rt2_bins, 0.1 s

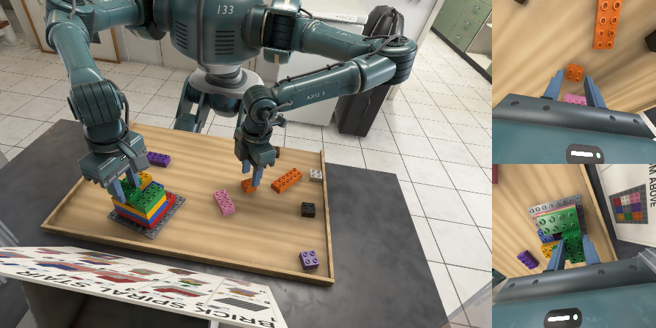R 571 -3 105, 0 0 -100, 98 -18 0, 31. L 398 227 58, -1 0 -100, 73 68 0, 41. Base. Camera 872 296 549, -71 -13 -69, -25 96 8

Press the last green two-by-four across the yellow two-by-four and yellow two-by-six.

0 128 128 125 130 127 130 214 128 128 128 128 128 128 161 128 128 128
